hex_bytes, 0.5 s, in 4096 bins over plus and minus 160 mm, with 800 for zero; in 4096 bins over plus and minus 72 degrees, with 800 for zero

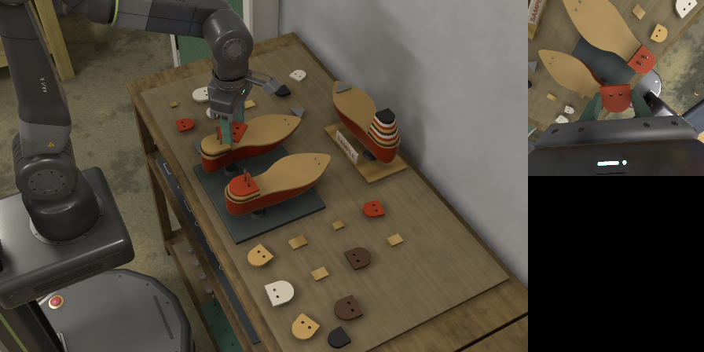R -61 844 862, 0 100 0, -34 0 -94, 52. Base. Camera 1919, 0 76 66, 100 0 0

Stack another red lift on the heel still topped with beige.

5A86838BA8057FE39AA07800800800
